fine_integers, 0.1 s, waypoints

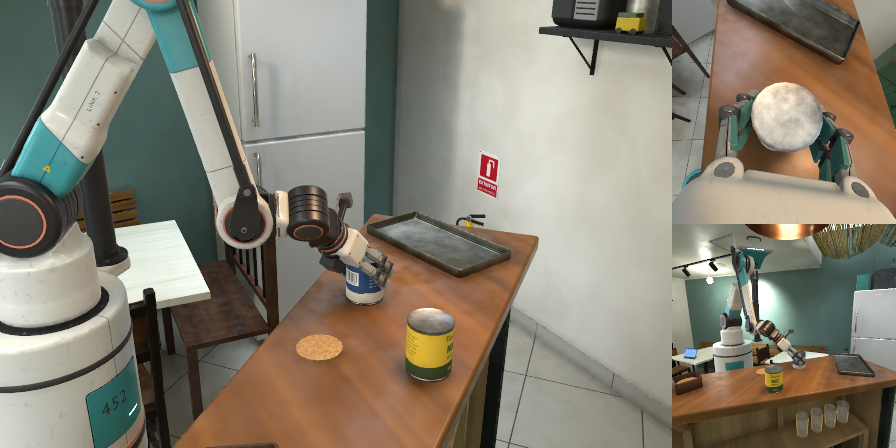R 478 355 57, 21 69 -69, 96 -29 0, 74. Camera 786 -704 594, -31 88 -37, 94 33 0
47850,35539,5711,-20271,-15099,-8631,7421

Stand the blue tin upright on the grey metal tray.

47829,35523,5709,-20283,-14973,-8635,3898
